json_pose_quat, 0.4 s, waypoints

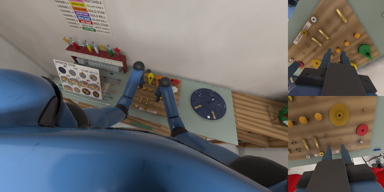R 474 -13 127, -1 0 -100, -1 -100 0, 32. L 537 177 151, 0 0 -100, 80 60 0, 32. Base. Camera 91 19 881, 44 12 -89, 27 -96 0
{"right": {"position": [0.474, -0.013, 0.127], "rotation": [0.002, 1.000, -0.004, -0.003], "gripper": 0.032}, "left": {"position": [0.537, 0.177, 0.151], "rotation": [0.001, 0.449, 0.893, -0.001], "gripper": 0.032}, "base": [0.000, 0.000, 0.000]}

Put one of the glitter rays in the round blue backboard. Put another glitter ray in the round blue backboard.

{"right": {"position": [0.474, -0.014, 0.127]}, "left": {"position": [0.537, 0.176, 0.151], "rotation": [-0.003, 0.445, 0.895, 0.003]}, "base": [0.000, 0.077, 0.000]}
